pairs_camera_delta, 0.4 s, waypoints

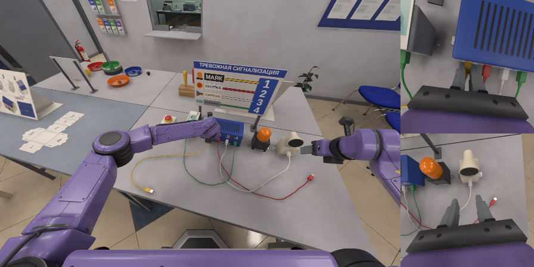R 435 70 528, 7 20 98, 99 11 -10, 40. L 59 27 752, 12 26 96, 97 18 -17, 15. Base. Head 0 49. Camera 1457, 0 -66 -75

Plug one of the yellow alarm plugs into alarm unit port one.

R: position x=+0 y=+0 z=-1 rotation rx=+0.2 ry=+0.3 rz=-0.2 | L: position x=-1 y=+0 z=-1 rotation rx=-0.1 ry=-0.2 rz=-0.1 grip=+17 | head pan=+0.8 tilt=-0.3
